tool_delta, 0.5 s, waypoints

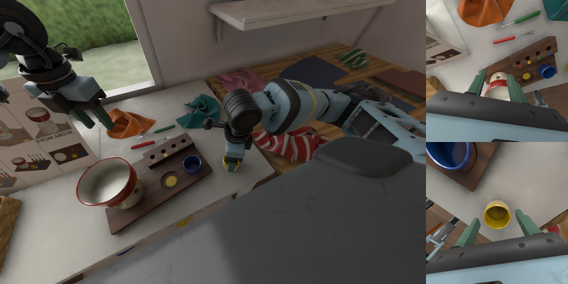R 63 421 238, 0 100 0, 13 0 99, 78. L -296 273 253, 0 100 0, 99 0 -11, 46. Base. Head -26 54. Camera 472, 0 81 58, 100 0 0

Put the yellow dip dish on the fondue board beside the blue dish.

R500500515500500500500 L500500500 B500500500 E500500
